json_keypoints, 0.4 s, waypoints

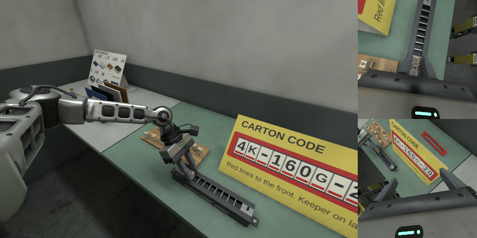R 447 -292 314, 40 47 -79, 77 -64 0, 110. L 414 157 57, -8 -57 -82, -99 13 0, 27. Base. Head 29 34. Camera 118 42 475, 73 40 -56, 48 -88 0
{"right": {"points": [399.7, -348.5, 408.3, 397.2, -250.0, 314.0, 497.1, -333.2, 313.9]}, "left": {"points": [423.0, 225.6, 154.8, 390.4, 160.4, 56.6, 437.2, 154.2, 56.6]}, "base": [0.0, 0.0, 0.000], "head": [0.499, 0.588]}

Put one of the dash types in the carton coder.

{"right": {"points": [399.8, -348.4, 408.4, 397.2, -249.9, 314.0, 497.2, -332.9, 314.1]}, "left": {"points": [430.1, 227.9, 200.9, 411.1, 168.4, 95.7, 458.1, 172.7, 95.4]}, "base": [-0.1, 0.0, 0.000]}
